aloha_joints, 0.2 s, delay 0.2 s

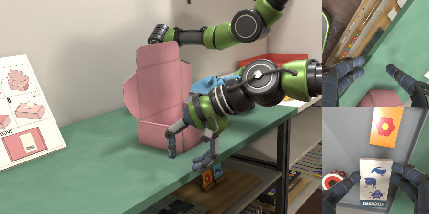R joints 4 37 54 -40 -84 -99, 687 -332 870, 0 0 -100, -12 99 0, 51, tips 0 -35 145, 12 35 146, -12 32 147. L joints 1 -46 130 -32 -21 -133, 336 241 878, 47 -3 -88, 83 37 42, 38, tips 0 28 146, 12 -27 147, -12 -27 146. Torso joints 664. Base. Camera -4 892 1189, 50 -83 -26, -86 -50 -6
[0.023, -0.809, 2.274, -0.550, -0.369, -2.316, 0.30, 0.000, 0.028, 0.146, 0.012, -0.027, 0.147, -0.012, -0.027, 0.146, 0.065, 0.644, 0.937, -0.694, -1.460, -1.723, 0.41, 0.000, -0.035, 0.145, 0.012, 0.035, 0.146, -0.012, 0.032, 0.147, 0.664, 0.000, 0.000, 0.000]

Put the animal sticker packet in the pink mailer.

[0.023, -0.809, 2.273, -0.552, -0.368, -2.314, 0.30, 0.000, 0.028, 0.146, 0.012, -0.027, 0.147, -0.012, -0.026, 0.146, 0.019, 0.406, 1.440, -0.715, -1.597, -2.050, 0.29, 0.000, -0.024, 0.143, 0.012, 0.026, 0.145, -0.012, 0.023, 0.145, 0.664, 0.000, 0.000, 0.000]
